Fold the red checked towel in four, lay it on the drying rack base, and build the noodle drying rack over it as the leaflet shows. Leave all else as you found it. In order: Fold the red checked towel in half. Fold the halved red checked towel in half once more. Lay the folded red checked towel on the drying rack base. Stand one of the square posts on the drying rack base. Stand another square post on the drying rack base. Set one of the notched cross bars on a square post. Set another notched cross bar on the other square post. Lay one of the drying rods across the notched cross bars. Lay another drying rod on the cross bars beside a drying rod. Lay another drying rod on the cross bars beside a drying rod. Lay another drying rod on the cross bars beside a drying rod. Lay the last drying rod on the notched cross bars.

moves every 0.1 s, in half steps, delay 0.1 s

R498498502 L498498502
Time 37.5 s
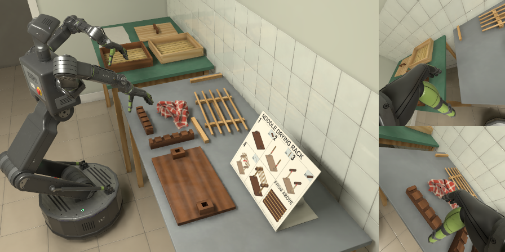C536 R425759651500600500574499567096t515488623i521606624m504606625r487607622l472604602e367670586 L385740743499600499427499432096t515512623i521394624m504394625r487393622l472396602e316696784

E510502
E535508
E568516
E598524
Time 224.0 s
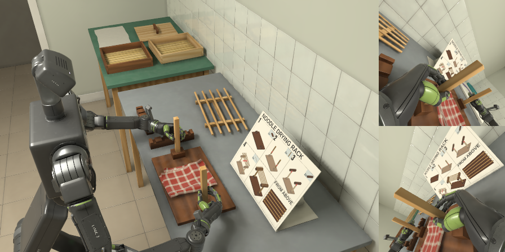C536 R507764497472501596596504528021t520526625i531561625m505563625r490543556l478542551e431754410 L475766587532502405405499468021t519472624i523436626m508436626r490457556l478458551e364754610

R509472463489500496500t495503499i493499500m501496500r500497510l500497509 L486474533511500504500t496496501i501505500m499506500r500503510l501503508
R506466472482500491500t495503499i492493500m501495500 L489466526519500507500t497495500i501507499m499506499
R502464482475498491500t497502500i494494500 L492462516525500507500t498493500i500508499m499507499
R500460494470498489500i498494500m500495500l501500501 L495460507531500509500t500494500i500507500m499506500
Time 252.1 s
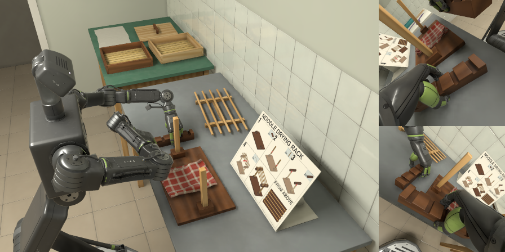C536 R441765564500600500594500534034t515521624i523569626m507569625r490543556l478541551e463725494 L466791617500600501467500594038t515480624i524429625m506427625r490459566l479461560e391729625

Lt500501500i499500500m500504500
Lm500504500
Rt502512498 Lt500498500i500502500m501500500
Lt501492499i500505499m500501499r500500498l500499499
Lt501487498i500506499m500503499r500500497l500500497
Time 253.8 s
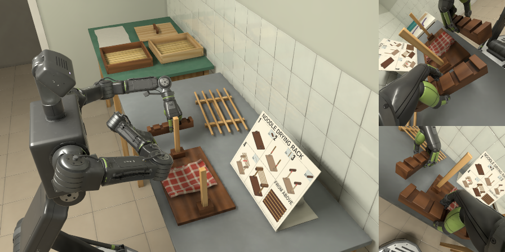C536 R441765564500600500594500534034t516521624i523569626m507569625r490543556l478541551e463725494 L466772617500600501467500594034t515479624i524431626m507430625r490459557l479460552e389721629

hold
hold
hold
R503490492500496500500t500511498i499495499m499495499 L498486493
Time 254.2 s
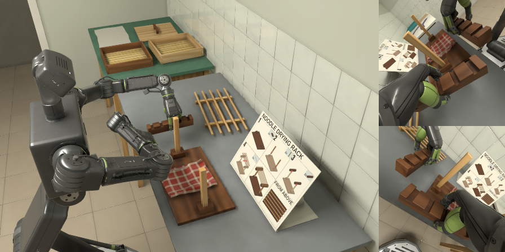C536 R441765564500600500594500534034t516521624i523569626m507569625r490543556l478541551e463725494 L466769617500600500467500594034t515479624i524431626m507430625r490458556l478458551e389721629

R509480486500490500500 L500472489t501490498i499506498r500499499
R518466479500484500500t500510499e531470471 L503450484
R526454469500478500500e544444460 L503430478m499504499
R532444462500470500500t501509498i500496499e549438445 L505412472t501491499
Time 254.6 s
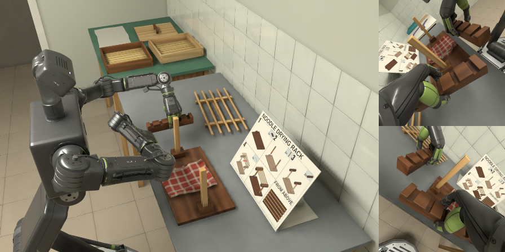C536 R444762562500600500591500541034t516521624i523569626m507569626r490543556l478541551e467722491 L467764615500600500466500594034t515479624i523431625m506430625r490457556l478458551e389719630

R538436458500466500500e545448431 L507402468m500503499
R539430456500464500500e540454421 L505396466499500502500
R539430456500464500500 L505396466i500505499
R539432456500462500500t500509499 L506400464
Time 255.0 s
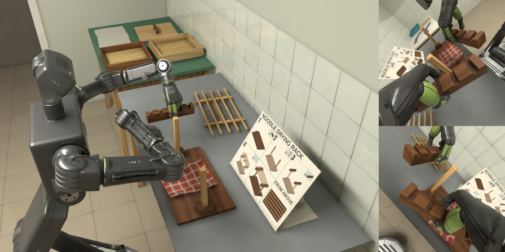C536 R452749554500600500579500562034t516520624i523570625m507569626r490543556l478541551e477710476 L468744609500600500466500594034t515480625i523431625m506430625r490457556l478458551e392713630

R540432457500462500500 L507408460498498499500
R540432457500464500500e510480423 L510426446
R539432454498464499500 L514446435
R542436453500464500500 L519472428
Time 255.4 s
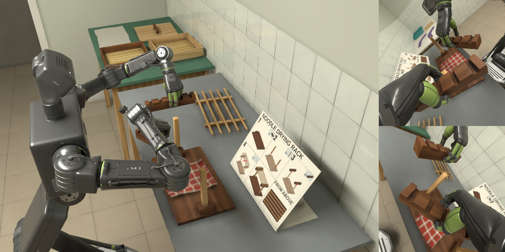C536 R460734545500600500559500581034t516520625i523569625m507569626r490543556l478541551e481703458 L471725601500600499465500594034t515480625i524431625m506430625r490457556l478458551e399706629

R544442454500464500500 L517494432499500502500e531496485
R545454450500462500500 L512508447
R549466445500462500500 L506510464
R554480442500464500500 L502508482
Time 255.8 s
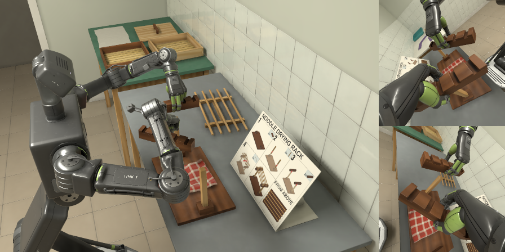C536 R470723535500600500534500594034t516520625i523569625m507569626r490543556l478541551e481699443 L475723587499600499466500594034t515480625i524431625m506430625r490457556l478458551e405705626

R557492439498464499500 L500504494
R558498437498462499500
R558498437500462500500
R558498436500462500500
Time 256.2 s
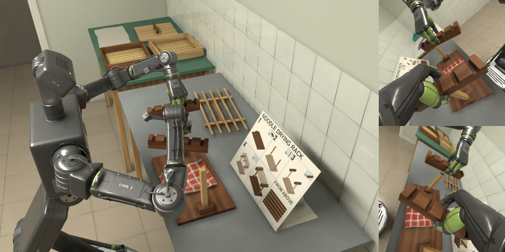C536 R482720522500600499508501600034t516520625i523569625m507569626r490543556l478541551e477702430 L475725585499600499466500594034t515480625i524431625m506430625r490457556l478458551e405707626

R558498436499462497500
R555500439499464497500
R551502444500468500500
R541506455500474500500
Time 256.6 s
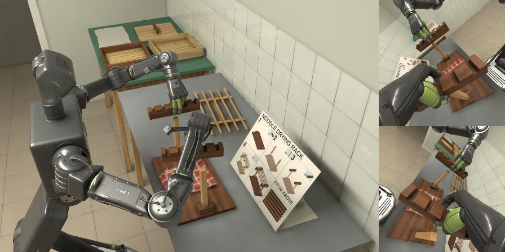C536 R496721509501600499480501598034t516520625i523569625m507569626r490543556l478541551e475703424 L475725585499600499466500594034t515480625i524431625m506430625r490457556l478458551e405707626

R528512467498480499500
R515512482498488499500 L496498499
R505510491499494497500
hold
